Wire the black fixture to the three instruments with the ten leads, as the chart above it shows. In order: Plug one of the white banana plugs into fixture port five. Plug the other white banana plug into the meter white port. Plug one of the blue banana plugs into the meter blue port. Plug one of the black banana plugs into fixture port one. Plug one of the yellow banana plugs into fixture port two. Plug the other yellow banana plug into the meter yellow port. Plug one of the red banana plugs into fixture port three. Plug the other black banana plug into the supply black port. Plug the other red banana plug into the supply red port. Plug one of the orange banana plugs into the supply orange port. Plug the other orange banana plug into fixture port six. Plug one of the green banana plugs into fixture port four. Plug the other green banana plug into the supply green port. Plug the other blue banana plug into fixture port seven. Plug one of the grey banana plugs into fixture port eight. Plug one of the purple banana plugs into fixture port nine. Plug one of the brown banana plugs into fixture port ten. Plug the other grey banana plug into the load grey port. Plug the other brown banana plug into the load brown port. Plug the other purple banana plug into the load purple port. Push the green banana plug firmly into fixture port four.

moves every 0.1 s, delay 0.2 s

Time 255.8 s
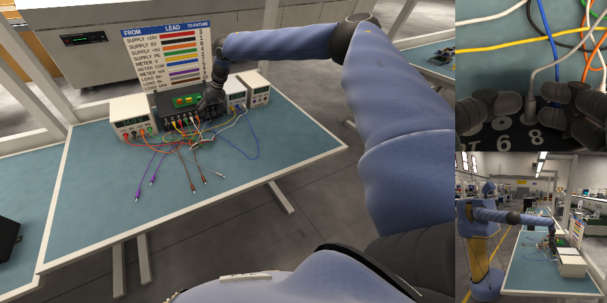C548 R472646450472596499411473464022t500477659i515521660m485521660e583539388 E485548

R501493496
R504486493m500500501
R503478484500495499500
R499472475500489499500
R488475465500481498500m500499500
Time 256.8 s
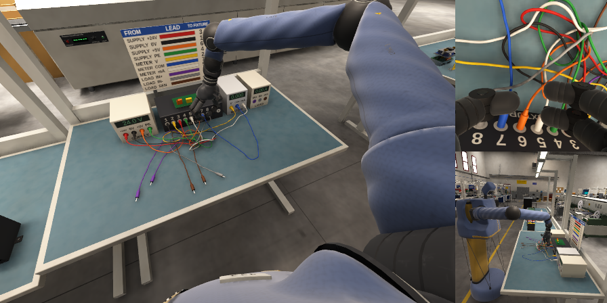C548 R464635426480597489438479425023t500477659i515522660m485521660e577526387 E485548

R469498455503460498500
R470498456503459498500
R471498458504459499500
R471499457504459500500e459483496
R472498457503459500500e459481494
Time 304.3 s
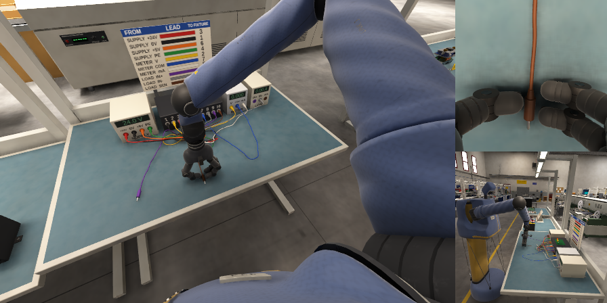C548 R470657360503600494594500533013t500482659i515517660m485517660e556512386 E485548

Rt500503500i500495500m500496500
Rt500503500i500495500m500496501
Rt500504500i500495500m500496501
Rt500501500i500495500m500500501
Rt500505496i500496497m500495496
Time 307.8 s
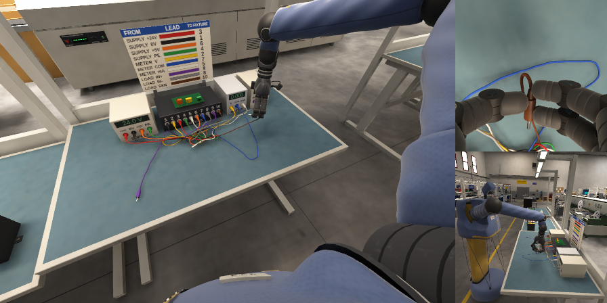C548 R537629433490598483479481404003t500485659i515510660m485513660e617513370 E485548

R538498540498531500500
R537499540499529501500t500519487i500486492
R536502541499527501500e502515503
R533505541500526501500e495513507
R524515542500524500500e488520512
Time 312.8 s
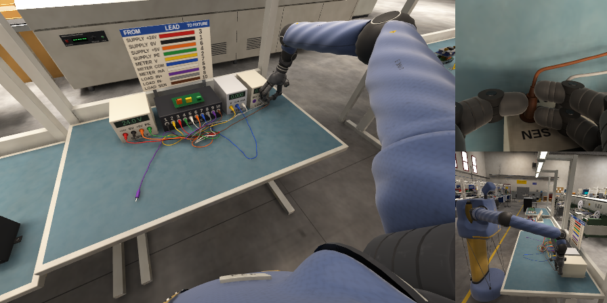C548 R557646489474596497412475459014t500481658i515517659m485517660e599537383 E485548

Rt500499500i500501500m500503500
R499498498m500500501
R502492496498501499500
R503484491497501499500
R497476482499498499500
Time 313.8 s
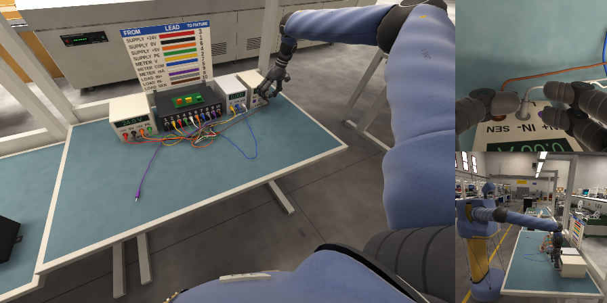C548 R547635472477597492419477446022t500477658i515522660m485522660e608528378 E485548

R457498461500482499500e491491502
R458499460500482499500e488493504
R458498460500480499500e487494504
R459498460500479499500e484493505
R459499461501479499500e481493506
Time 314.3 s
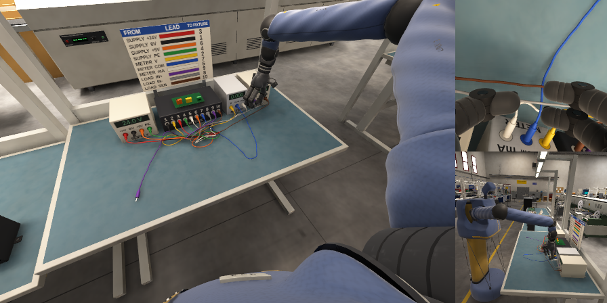C548 R525634451483598487442480421022t500477658i515522660m485522660e606522378 E485548

R458499461501478499500e480493506
R458498461501477500500e478492506
R459498461501476500500
R459498460501476500500
R459498460501476500500
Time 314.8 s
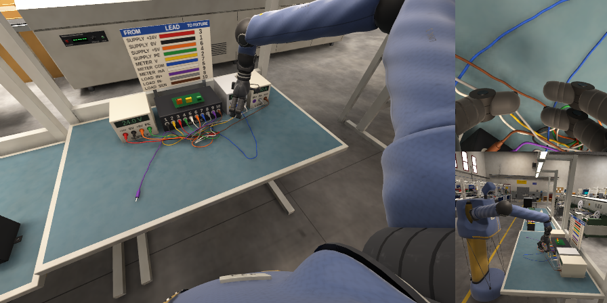C548 R506634433490598485474483405022t500477658i515522660m485522660e596516380 E485548

R459498461502475500500e470491506
R459498461502475500500e468488505
R459498461502475500500
R459498460501475501500
R459499460501475501500
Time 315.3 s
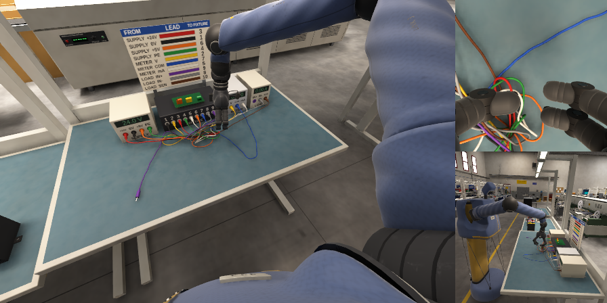C548 R485634413498599486520487403022t500477658i515522660m485522660e580510383 E485548

R459499461502475501500e464492503
R459499461502475501500e462491502
R459498460501475502500e462493501
R459498460501476502500e462494500
R460498461501477502500e461495499
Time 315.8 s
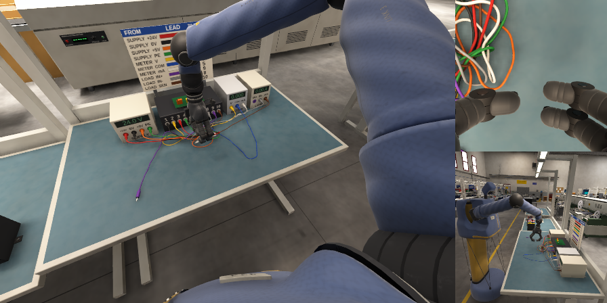C548 R461635390502599490565491425022t500477658i515522660m485522660e560505384 E485548

R459498461501477502500e461496498
R459498461501477502500e459495496
R460499461501478502500e459496495
R460499461500479502500e459498494
R459499460500480502500e459499493
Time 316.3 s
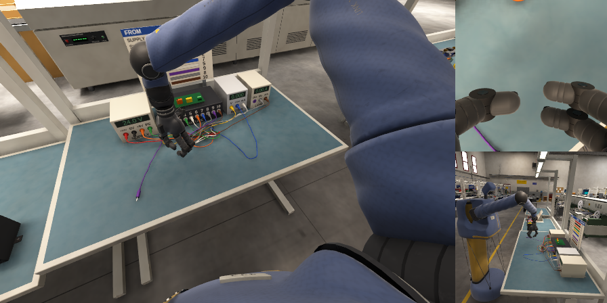C548 R442634372503600493589494455022t500477658i515522660m485522660e538501382 E485548

R459499461500481502500e459499492
R459500461500482502500e458500491
R460502462500483502500e458502490
R462511464500485502500e458508490
R466521467500486502500
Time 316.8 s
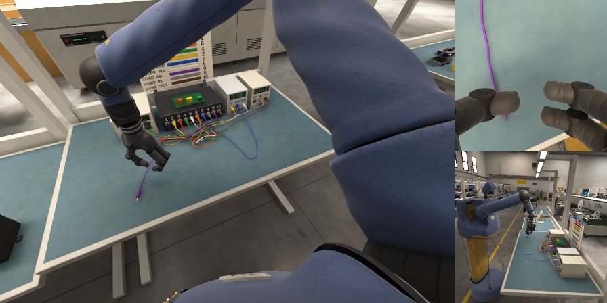C548 R420635352502600495599497488022t500477658i515522660m485522660e514500377 E485548

R476530476500488502500
R487533486500491502500
R495528494500494501500
R499519498500497501500
R500509499
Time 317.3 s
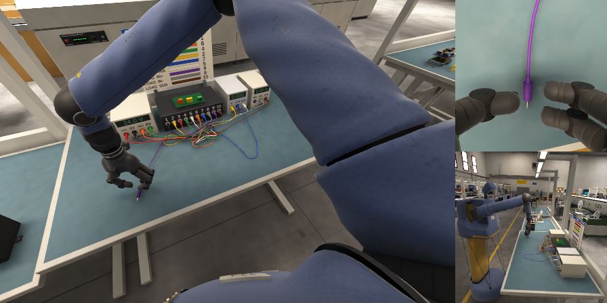C548 R410650341501600495600499508022t500477658i515522660m485522660e499509374 E485548

hold
R500499499
hold
hold
hold
R499504500
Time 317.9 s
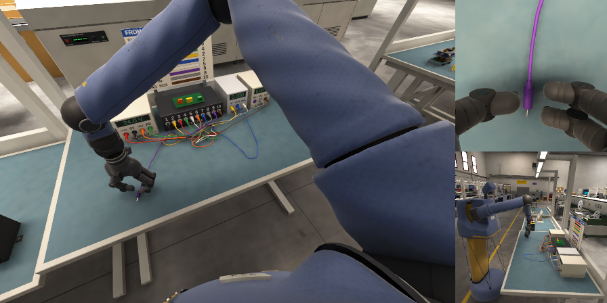C548 R410652341501600495600500509022t500477658i515522660m485522660e499511375 E485548

R498509501499500500500
R498511500
R499510500
R500506499
hold
hold
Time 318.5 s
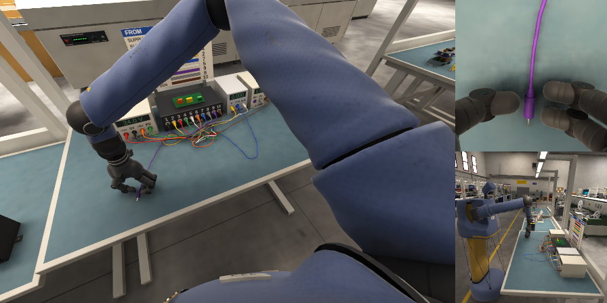C548 R409657342501600494600500509022t500477658i515522660m485522660e498515376 E485548

hold
hold
Rt500505500i500496500m500495500
hold
Ri500495500
Rt500503500i500495500m500495500
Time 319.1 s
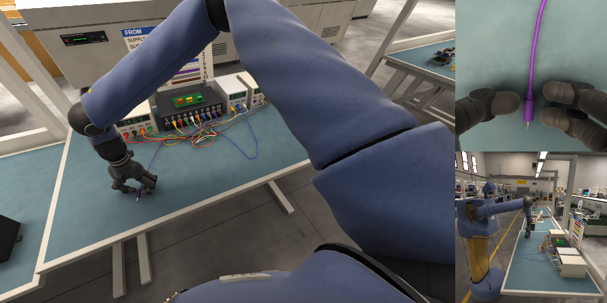C548 R409657342500600494600500509018t500479658i515520660m485519660e498515376 E485548

Rt500503500i500496500m500495500
Rt500503500i500495500m500495500
Rt500504500i500495500m500495500
Rt500504500i500495500m500495500
Rt500499500i500495500m500500499
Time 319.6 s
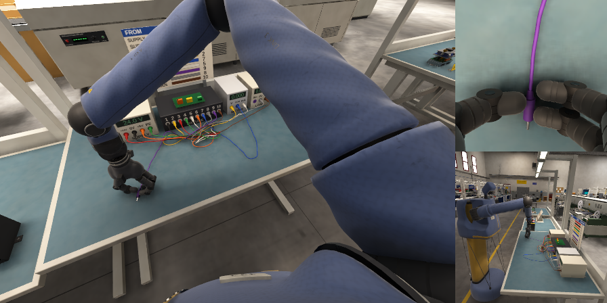C548 R409657342500600494600500509006t500484659i515513660m485513660e498515376 E485548

Rt500500499i500501500m500498499
Rt500507495i500496497m500494496
Rt500514491i500491494m500489494
Rt500519488i500487492m500485491
Rt500518488
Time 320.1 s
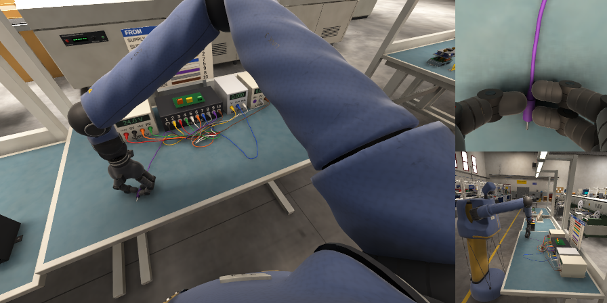C548 R409657342500600494600500509004t500484659i515510659m485512660e498515376 E485548

Rt500519488m500484491
hold
Ri500487492
hold
hold
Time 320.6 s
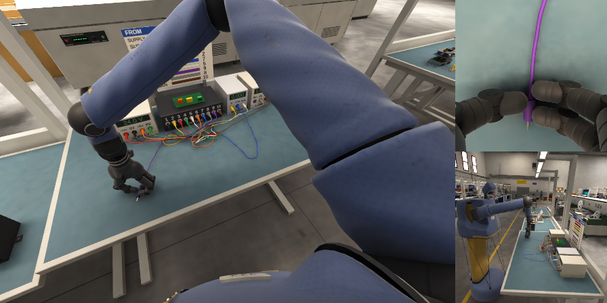C548 R409657342500600494600500509004t500485659i515510660m485512660e498515376 E485548

R500491499
R500480499e504485497
R500465499500504501500
R501454500500508501500
R509450507500512501500
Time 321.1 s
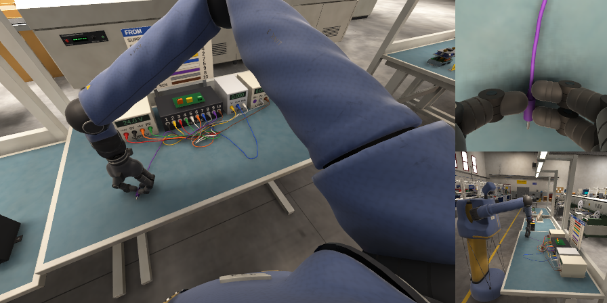C548 R409652342500600494600500508003t500485660i515510660m485512660e500509375 E485548

R517453514500514501500
R529465523500516501500
R537479530500517501500e552490511
R542491534500519501500e554498512
R543497534500520501500e555504512
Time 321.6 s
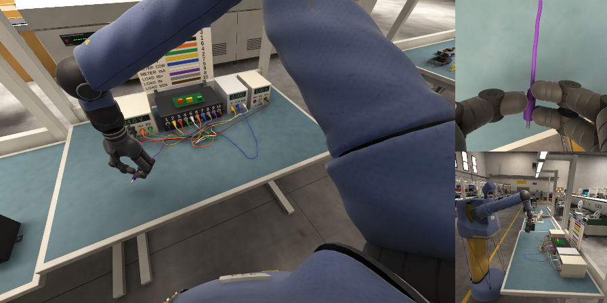C548 R419630350496600495599503483003t500485660i515510660m485512660e522498378 E485548

R544499534501521501500e555507511
R543499534501522501500e554507508
R543499534501523501500e553507505
R543499534502524501500e552507503
R543499534502524501500e551507501
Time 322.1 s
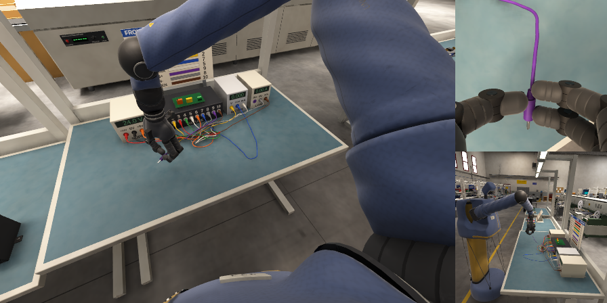C548 R442629369491600498585506447003t500485660i515510660m485512660e552501382 E485548

R543499534502525501500t500519486m500484492e549507499
R542499534502525501500e546507497
R542499534503526501500e543508496
R543499534503526500500e541507495
R543499534503526500500e538507494
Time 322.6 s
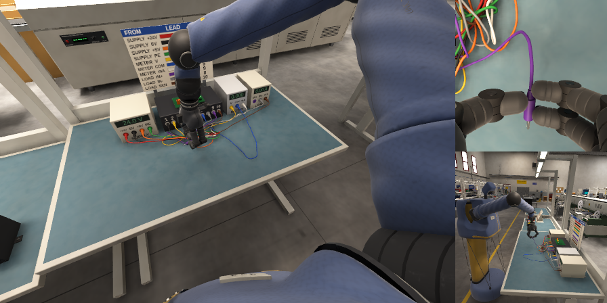C548 R465629388489599505552510415003t500485660i515510660m485512661e577504381 E485548

R542498534503526500500e534506493
R542499534503527500500e531507493
R542499534503526500500e528506493
R542499534503526499500e526505493
R542498535503526499500e522506494
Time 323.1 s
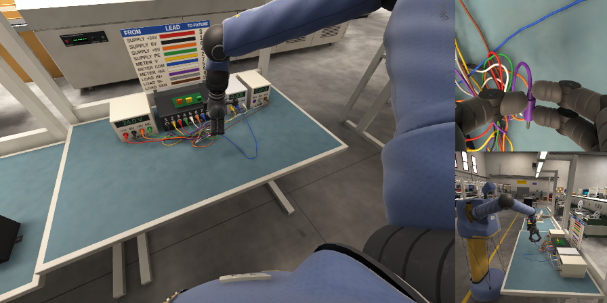C548 R488629407493599514505514401003t500485660i515510660m485512661e596507377 E485548

R542498534503525498500e519507495
R542498534503525498500e517505495
R542499535503524498500e514506496
R542498535503523498500e511506497
R542499535503523498500e510507498
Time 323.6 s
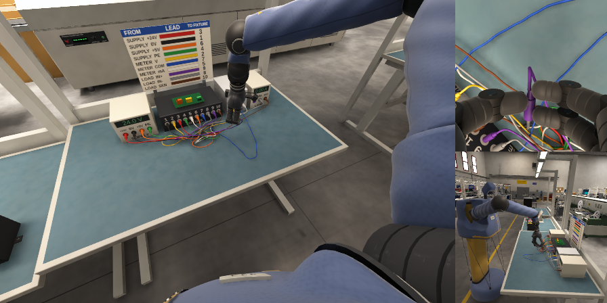C548 R512629426502598519460518410003t500485660i515510660m485512661e606509374 E485548

R542498535502522498500e507507499
R542499535502521498500e504508501
R541501536502519497500e501507502
R538505537502518497500e497510505
R529514539502516498500e489516510
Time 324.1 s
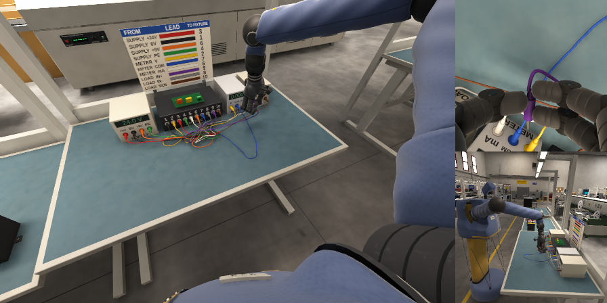C548 R535629446512597519428522434003t500485660i515510660m485512661e610512373 E485548

R520524539502515498500i500485492m500483491e479522516
R508530534502512498500e472522518
R498530526502510498500e470523518
R493523517502506499500
R494515510
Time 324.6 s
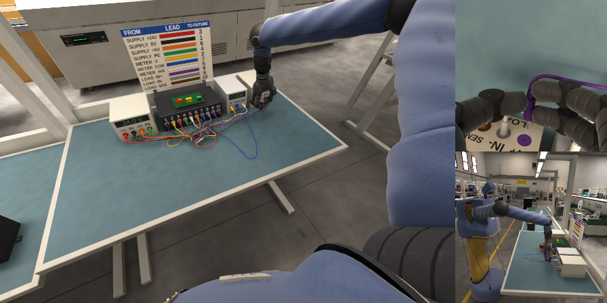C548 R547640465520597516414525456003t500485660i515509660m485512661e600521380 E485548

R498506503
hold
hold
hold
Rt500520486i500485491m500482490
